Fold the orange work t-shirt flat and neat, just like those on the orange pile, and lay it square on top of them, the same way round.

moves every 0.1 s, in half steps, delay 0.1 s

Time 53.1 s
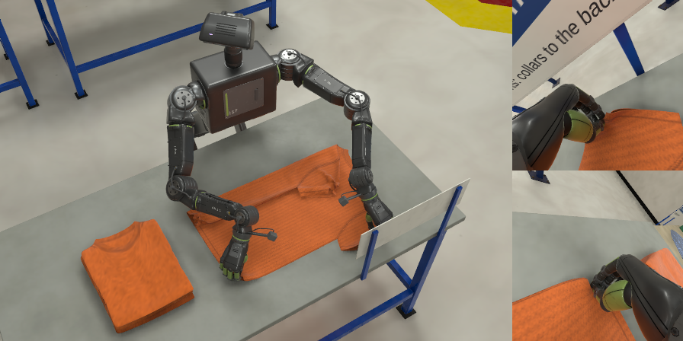C550 R484929493500600500458500409000t516551618i522557624m504554623r488554622l472556609e433896560 L603920529502600498435503576000t516457622i521444625m504446624r488448622l472447609e589858625

hold
Ri500486495
Rm500497499l501499500
Rr500499500
Rt503512494i498486495m501496499
Rl500499500
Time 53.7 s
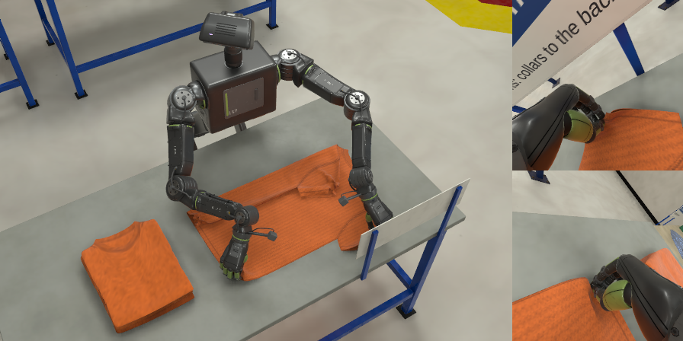C550 R484929493500600500458500409000t515551619i522556625m504553623r487552622l473554609e433896560 L603920529503600498435504576000t516457622i521444625m504446624r488448622l472447609e589858625

Ri498486494r500499500
Rt503513494i499485494l500499500
hold
R498500502m500496498
R498496502500498500500t503514493i500484494r500499500l500499500
R496488502500494500500
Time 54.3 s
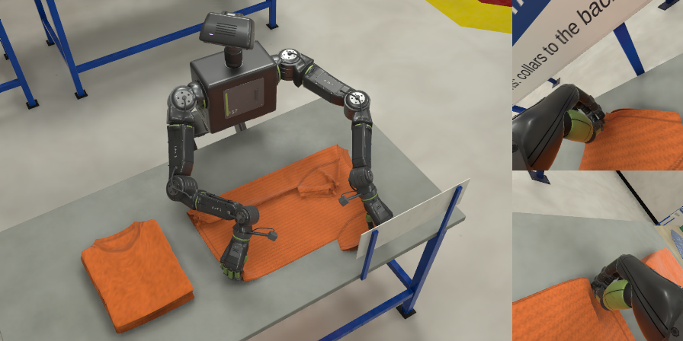C550 R484928493500600500459500409000t515551620i521556626m504552624r487551622l473553609e433896560 L603920529502600498435503576000t516457622i521444625m504446624r488448622l472447609e589858625

R496480502500492500500
R496474504500492500500r500499500
R496474504500492500500m500495498
R496478504500494500500
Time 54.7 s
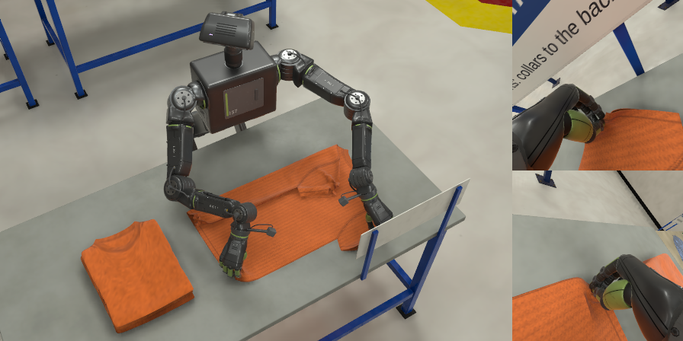C550 R483924494500600500464500407000t515552620i523555626m504552624r487550622l473552609e431895560 L603920529502600498435503576000t516457622i521444625m504446624r488448622l472447609e589858625

R496484504500496500500
R498490502t503514493l500499500
hold
hold
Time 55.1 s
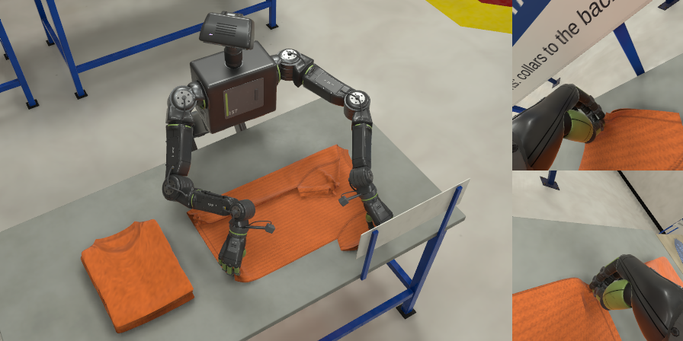C550 R483922494500600500466500406000t515552620i523555626m504551624r487549622l472551609e430894560 L603920529502600498435503576000t516457622i521444625m504446624r488448622l472447609e589858625

Ri497484493
hold
R498496502500498500500t502512494i498485494r500501500l500502500 L498494502
R498494502500496500500t501504498i500490497m500499500 L498490504
R494490502500492500500t500495501i500495499m500501501r500501500 L497480508500502500500
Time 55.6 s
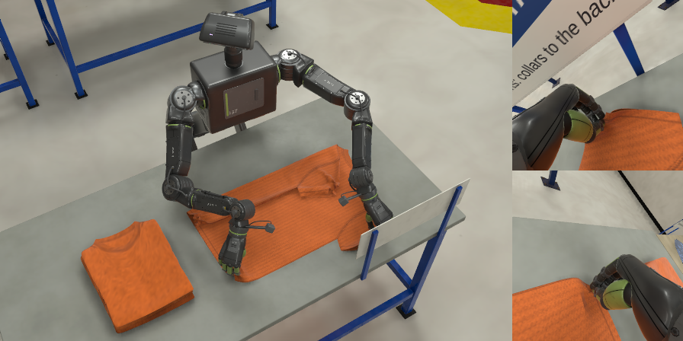C550 R483922494500600500467500405000t515551620i522556626m504552624r487550622l472552609e429894559 L602919529502600498435503576000t516457622i521444625m504446624r488448622l472447609e589858626

R490482503500486500500t499491502i499498500m500502501 L493470513
R488478503498482500500 L491462517500504500500
R486478501498482500500e472488496 L491458521500504500500
R486478503500482500500 L490456523500504500500
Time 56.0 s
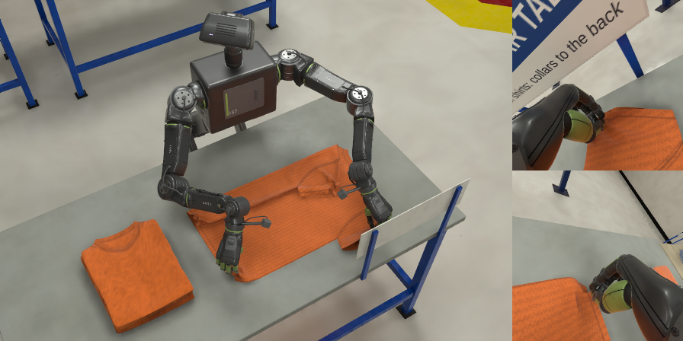C550 R480918494500600500479499402000t514543622i521554626m504553625r487551622l472553609e424893559 L601912532503600497437504578000t516457622i521444625m504447624r488448622l472447609e592854629

R484476503500482500500t501507498i500494498m500497499 L488458523500504500500
R486480503500484498500t500495502i500497500m500497500 L489462521500504500500
R490484503500488498500t500496502 L491472517
R494490502500494500500t500498502 L495484510t501494498
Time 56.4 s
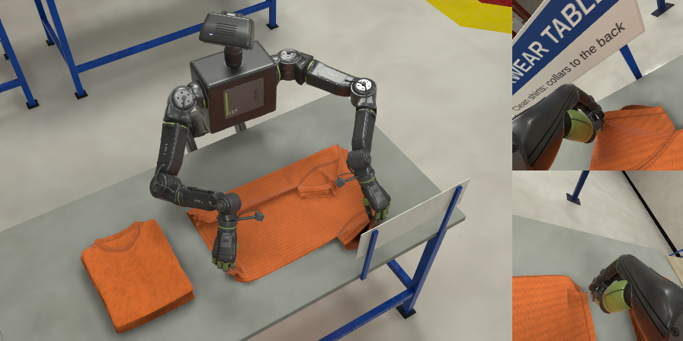C550 R478915494500600500490500401000t514542623i522553626m504552625r487551622l472553609e420891559 L599904536503600497439504579000t516456622i521444625m504447624r488449622l472447609e594850633

Rt501501501 L498494506i500507498m500501500
Rt501502500
Rt502507497i499494497m500497499 L500498502
Rt503517493i498488495m501495498 Lt501493498r500501500l500501500
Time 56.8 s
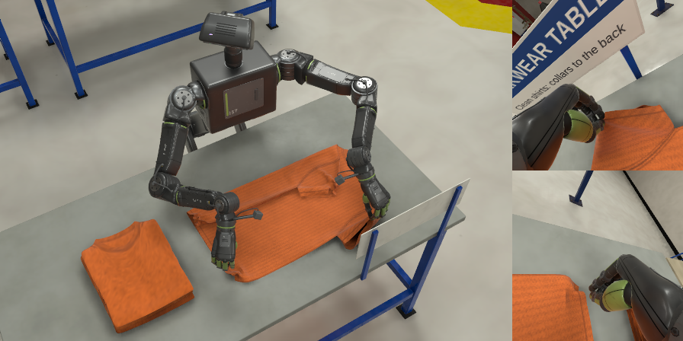C550 R477914494500600500492500400000t514541624i522552626m504551625r487551622l472553609e418891559 L598904537503600497439504579000t516456622i522444625m504448624r488449622l472447609e595849634

Rt503519492i498488495m501494497 Lm500501500
Rt502509497i499493497m500498499 Li499507498
Rt501499500i501498499m499500500 Lr500501500
Lt501493497i499508497l501501500
Lm500502500r500501500
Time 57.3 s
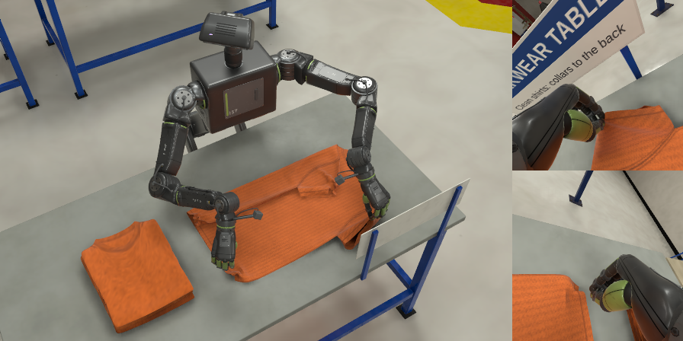C550 R477914494500600500492500400000t514542623i521551625m503550625r487551622l472553609e418891559 L598904537503600497439504579000t515456622i521445625m504448624r488450622l472448609e595849634

Ri500498500m501500500 Lt501492497
Rm501499500
hold
R500498502t500499500i500500499m500501500r500502500l500502500 Li499508497
R502498502500502500500t500496500i500505500m500506500r500506500l500505500 Lr500501500
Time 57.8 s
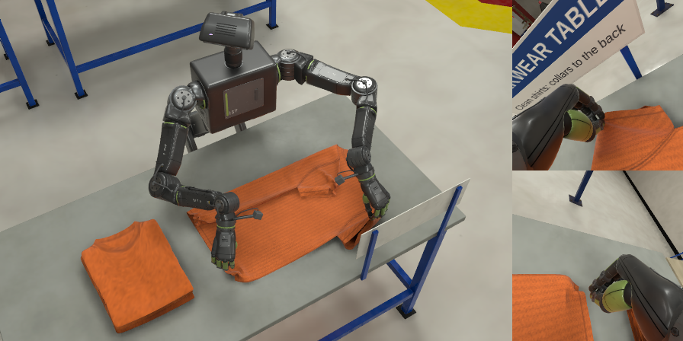C550 R477914494500600500491500400000t514541623i521551626m504549625r487551622l472553609e418891559 L598904537503600497439504579000t515456622i521445625m504449624r488450622l473449609e595849634

R504500504498504500500t500492501i501510501m500510501r500509500l500508500
R506502506498504500500t501495500i500509501m500507500r500506500
R508504505498506500500t501492500i500509499m500508500r500508500l500507500
R508506503498508500500t501497501i500509500m500504500r500504500l500504500
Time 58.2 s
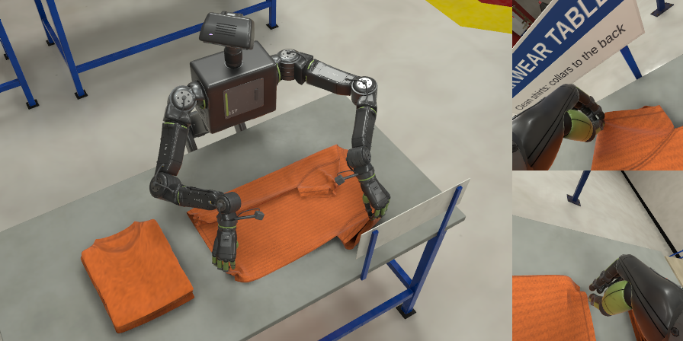C550 R478915494500600499489499401007t514535624i521554627m504558626r487559622l472560609e419892559 L598904537503600497439504579000t515456622i521445625m504449624r488451622l473449609e595849634

R508508505498508500500t500494501i500511499m500507500r500507500l500507500
R508508505498508500500i500507499r500504500l500505500
R506508504498508500500t500494500i500507499m500507500r500507500l500507500
R504510504498508500500t500496500i500503500m500504500r500503500l500503500
